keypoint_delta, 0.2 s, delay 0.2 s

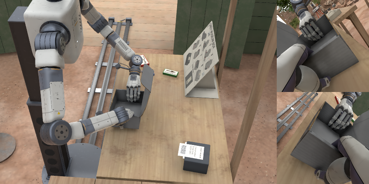R -76 1283 1209, 1 100 8, 15 -8 99, 12, tips 15 32 124, 21 59 126, 4 58 126, -13 59 122, -28 64 110. L -42 1313 1433, -3 89 -46, 9 46 89, 10, tips 16 -34 123, 21 -57 125, 4 -60 125, -12 -57 121, -28 -72 109. Base. Camera 2134, 0 66 75, 100 0 0

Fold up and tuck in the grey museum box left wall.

R501500497503500507501501497t500504499i500494500m500502499r500496499l500501500 L499509502497495491499503508t500496498i500503499m500500500r500501499l501501500 B500500500
